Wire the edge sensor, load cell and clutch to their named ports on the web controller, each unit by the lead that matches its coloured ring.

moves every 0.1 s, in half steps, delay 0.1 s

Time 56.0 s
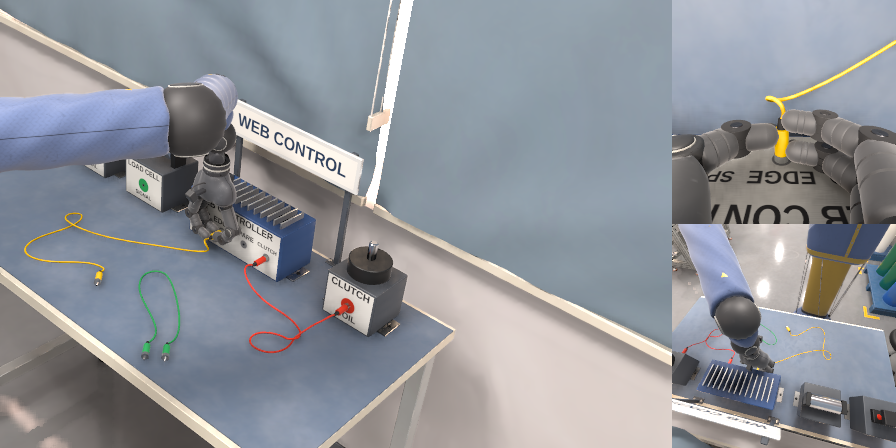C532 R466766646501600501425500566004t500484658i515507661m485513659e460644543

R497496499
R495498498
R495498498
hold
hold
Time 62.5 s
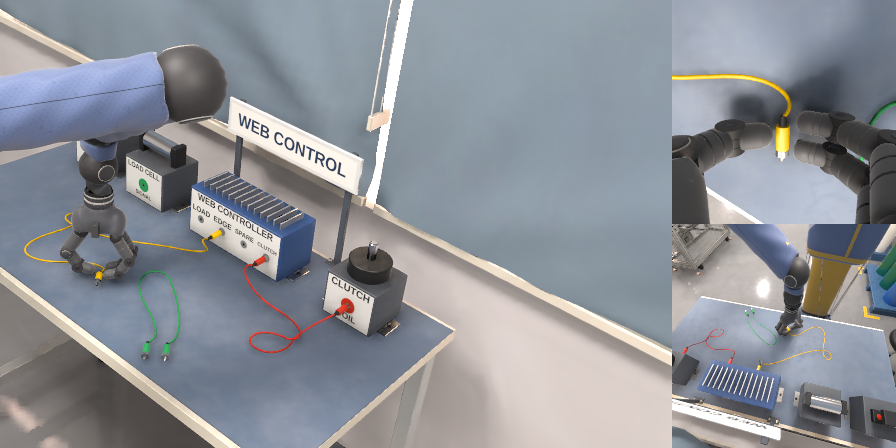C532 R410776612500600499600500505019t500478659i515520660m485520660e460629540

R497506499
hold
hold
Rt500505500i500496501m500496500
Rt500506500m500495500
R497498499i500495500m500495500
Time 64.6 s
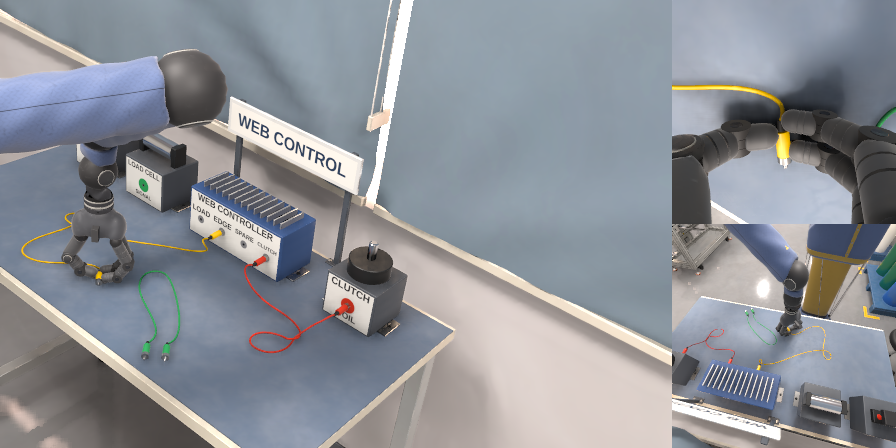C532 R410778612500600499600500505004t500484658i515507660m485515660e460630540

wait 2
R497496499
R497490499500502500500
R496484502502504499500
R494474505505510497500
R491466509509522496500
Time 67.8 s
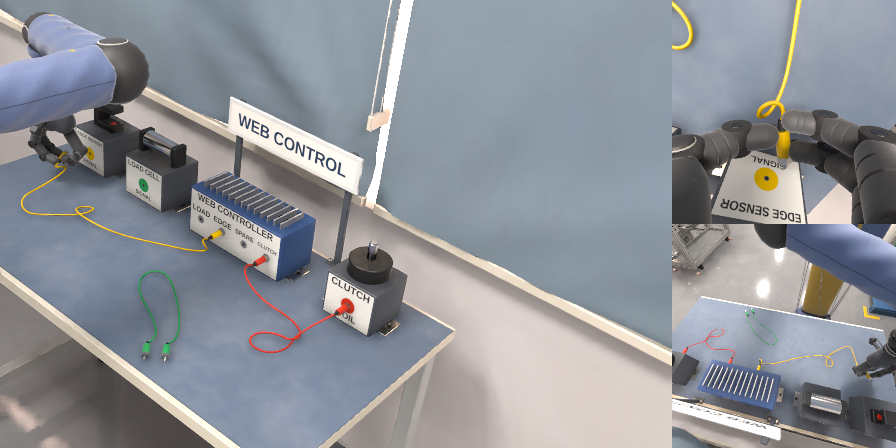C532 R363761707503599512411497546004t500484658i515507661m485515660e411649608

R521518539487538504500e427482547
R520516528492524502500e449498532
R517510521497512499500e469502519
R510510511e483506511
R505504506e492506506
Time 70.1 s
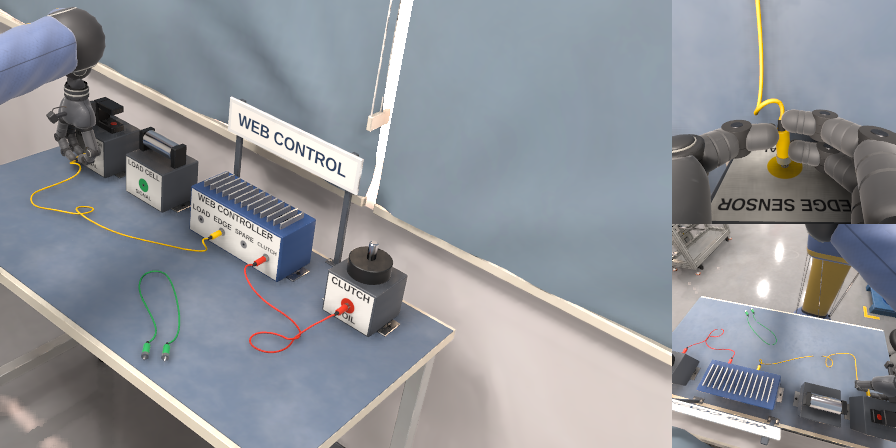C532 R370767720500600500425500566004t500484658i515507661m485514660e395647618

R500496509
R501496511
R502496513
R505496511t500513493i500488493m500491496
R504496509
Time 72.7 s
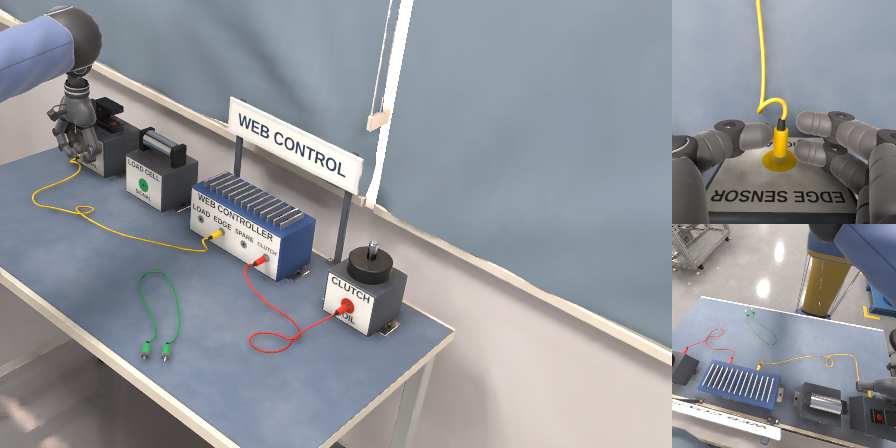C532 R370766721500600500425500566020t500478658i515520660m485520660e393647619

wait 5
R500498496
hold
R499496498
hold
hold
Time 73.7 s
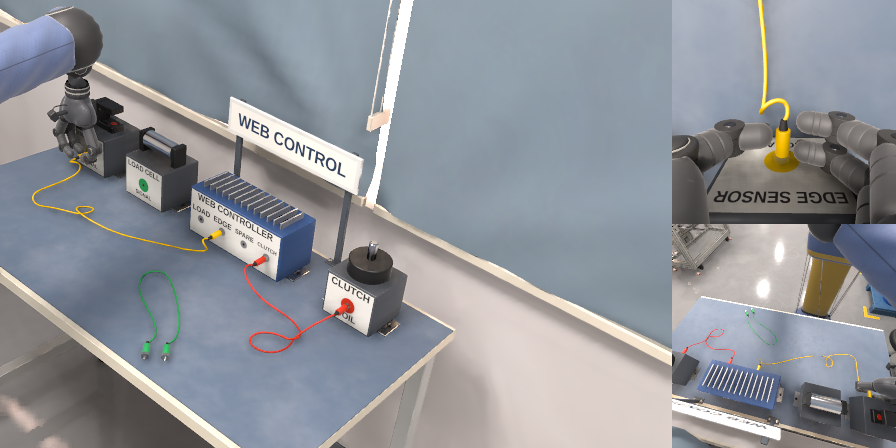C532 R370766721500600500425500566020t500478658i515520660m485520660e394647619

R497496499
R496492497
R496486491
R493480486500498500500
R489474472504492500500
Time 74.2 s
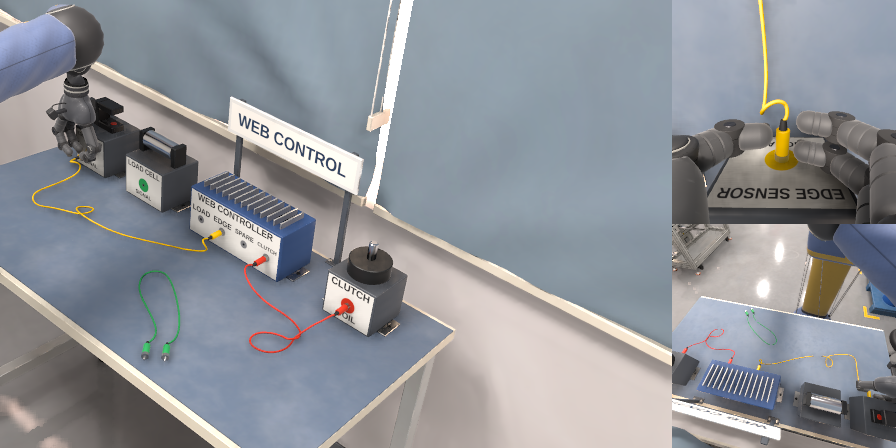C532 R369764719500600500425500566020t500478658i515520660m485520660e395646618

R485468460508486498500
R492468442514476497500
R496472428520464495500e594456432
R513480416526454490500e601454420
R522488409530446483500e601458411
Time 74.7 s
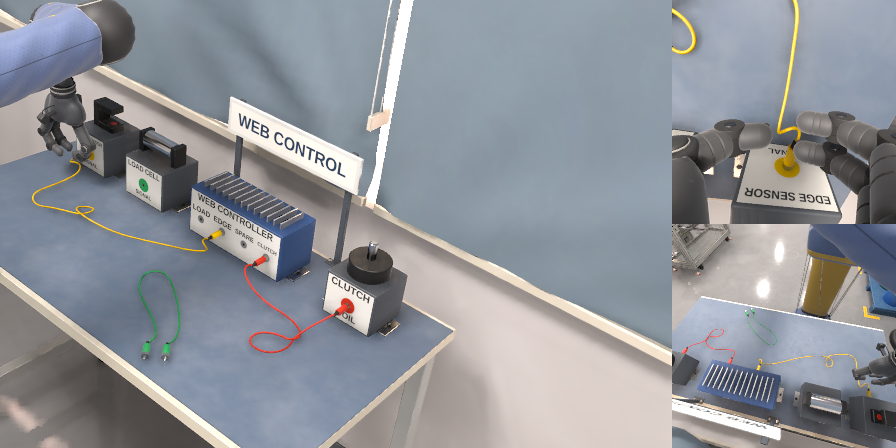C532 R368757704504599517410497543020t500478658i515520660m485520660e417634602

R537494402531440476500e599464403
R552500392532436469500e597464393
R561502388529436464500e586466394
R563502387522436458500e569468404
R561504388511438455500e555472416
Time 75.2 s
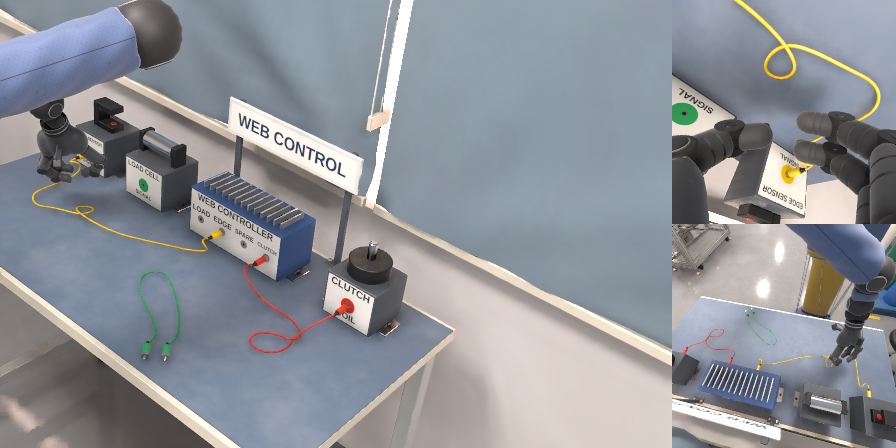C532 R383757676515587548404523487020t500478658i515520660m485520660e440623575

R562504390500440453500e545470423
R563504392491442453500e537468426
R564504393484442454500e530464430
R566502392478442455500e523460433
R566502392474442455500e521460434
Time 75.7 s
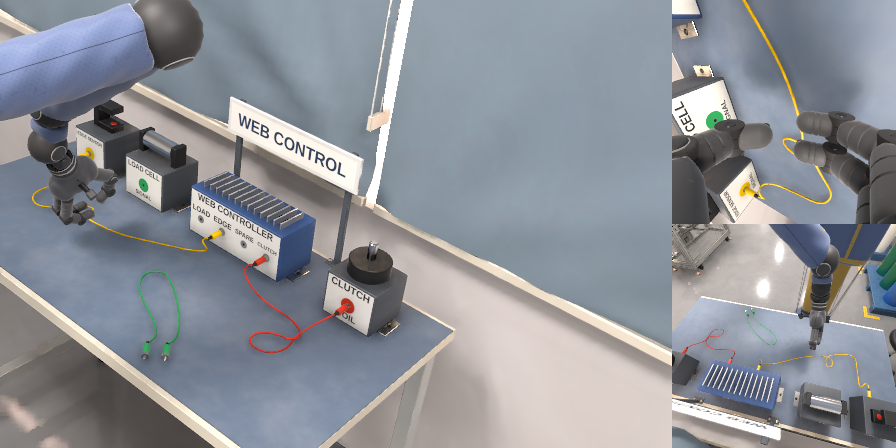C532 R401758646523583551443554438020t500478658i515520660m485520660e449613555

R564502393472442456500e519466435
R564502393472442456500e519468433
R564502393469442459500e517470430
R565502395466442463500e518472422
R565500395464442467500
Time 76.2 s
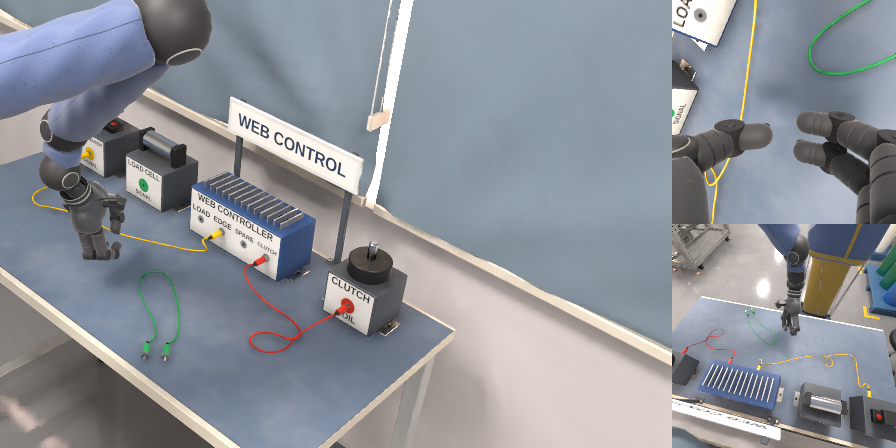C532 R419760617530585542506543410020t500478658i515520660m485520660e454603536

R564500393460440468500e528494397
R563502396458440474500e537516375
R564502398459440480500e535530363
R562500403460440486500e527528363
R559500407463440492500e517528365
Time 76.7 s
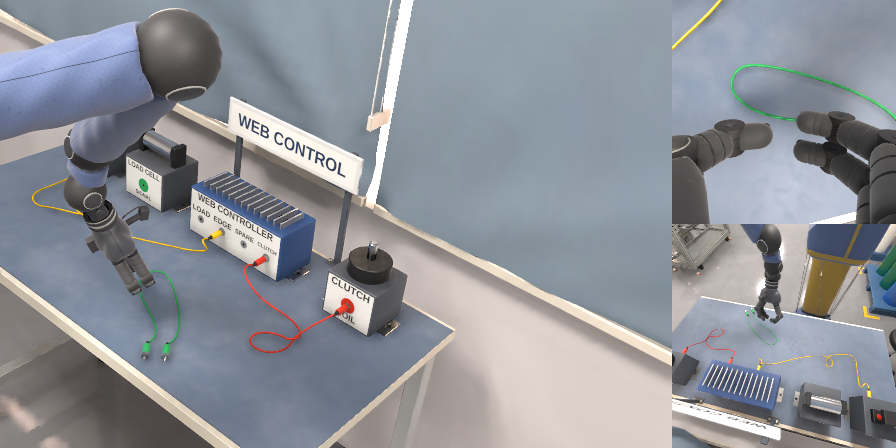C532 R437761588529592527562504421020t500478658i515520660m485520660e461606502

R556500413463442498500e510530375
R554502418464442504500e506528384
R551504422465442510500e502532403
R549506427468444516500e504548411
R544508434472446520500e506570417
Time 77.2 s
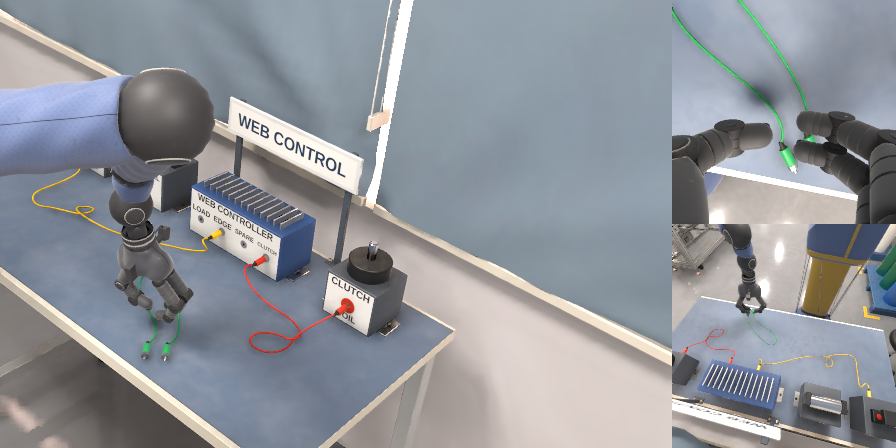C532 R451762565513599509594491467020t500478658i515520660m485520660e462615472

R535510448480456519500e505568437
R524510462487468515500e504556462
R512506479491482509500e504536480
R504502489495492503500e503526488
Re502516495
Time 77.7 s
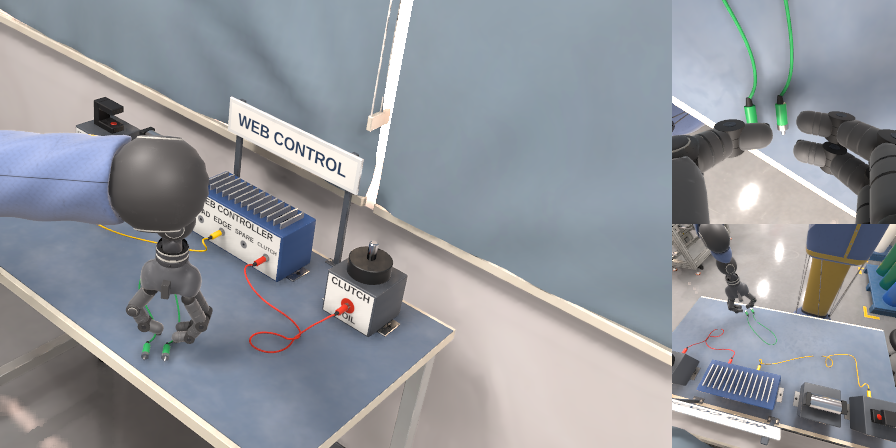C532 R456765555499600499600501493020t500478658i515520660m485520660e463627461

hold
hold
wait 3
R498496501
R497496504
hold
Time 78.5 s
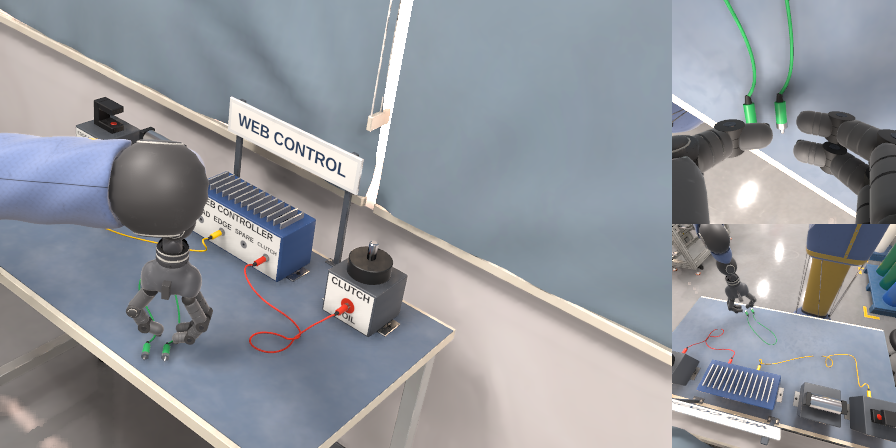C532 R457765555500600499600500493020t500478658i515520660m485520660e463628461

hold
hold
R498500501502498504500e500516491
R499506503502498508500e502526490
R499510503502498513500
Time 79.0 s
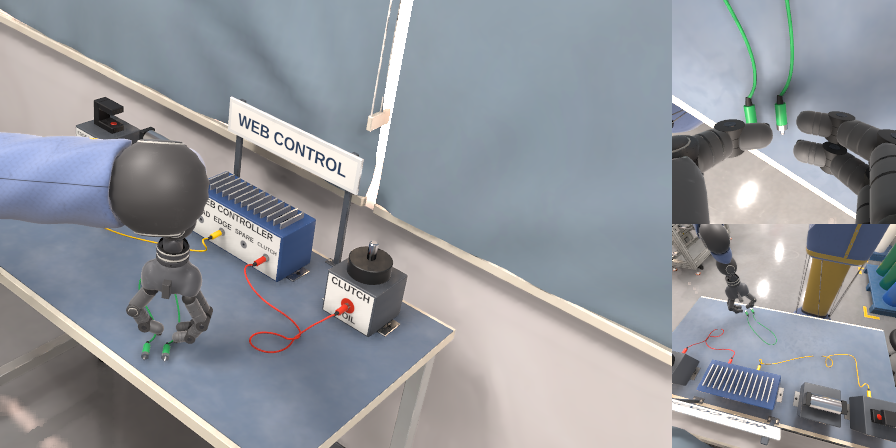C532 R456766555498600499600502494020t500478658i515520660m485520660e463630460

R497514508501496515500e503502512
R496518511499494516500e502456546
R498516510499496516500e499432563
R498512505500498513500e499454543
R498506501501500506500e501488515
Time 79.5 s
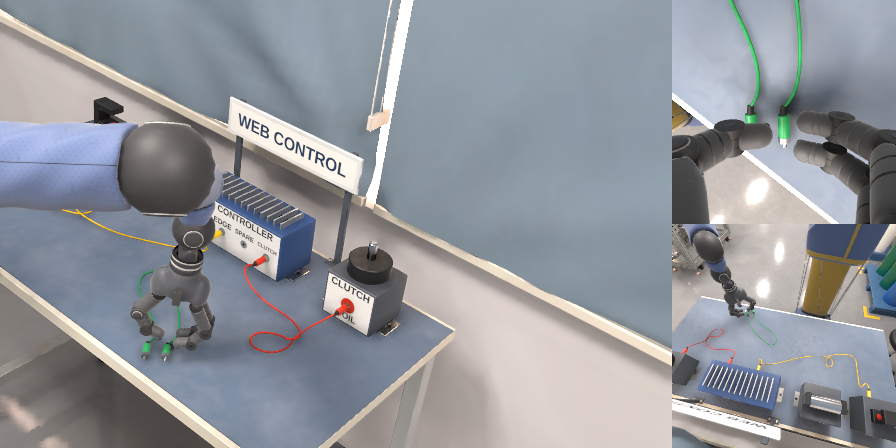C532 R456770558484599499599516497020t500478658i515520660m485520660e463621471

hold
hold
hold
hold
hold
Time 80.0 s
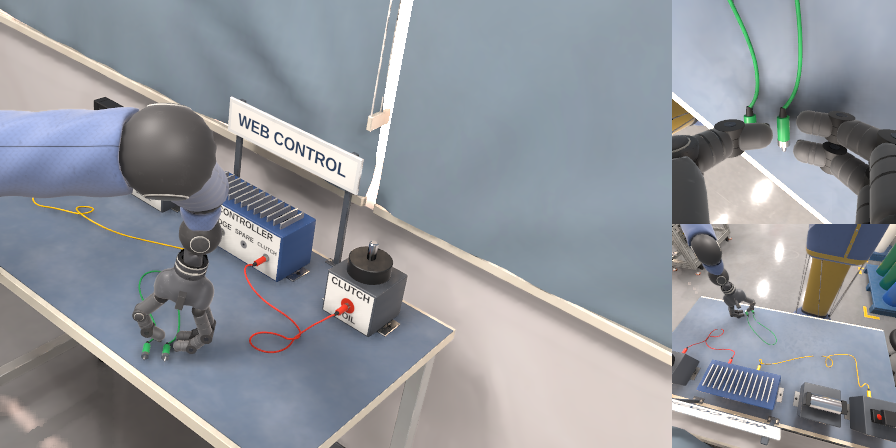C532 R456771557482598499598518497020t500478658i515520660m485520660e463621471

R496500500
R496502500501500502500
R496508500502502504500
R496514500500502504500
R496516502500502504500
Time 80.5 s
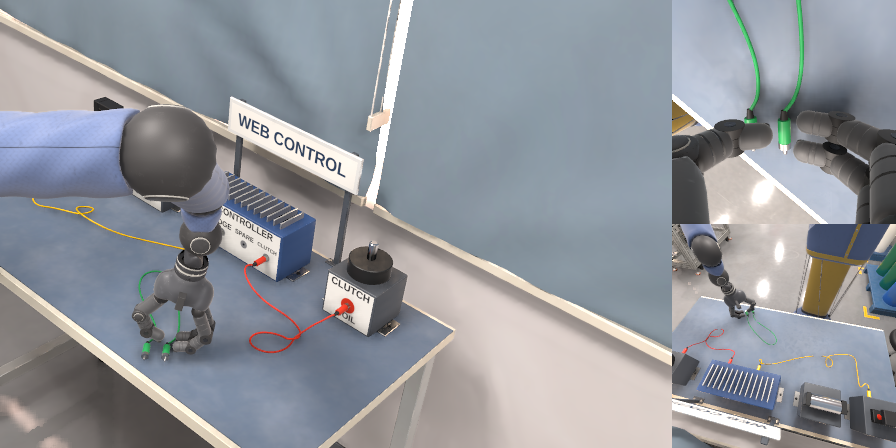C532 R456773557480598500598520496020t500478658i515520660m485520660e464622471

R495514504502502504500
R496510502501502502500
R496504500501502502500
R496500500
hold
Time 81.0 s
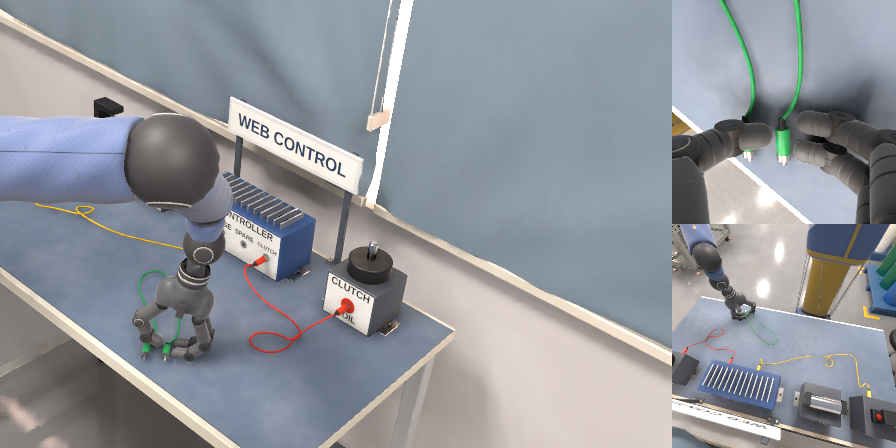C532 R455776558477597501597523495019t500478658i515520660m485520660e464625471

hold
R497498499t500505500i500495500m500495500
hold
Ri500495500m500495500
Rt500503500i500495500m500495500
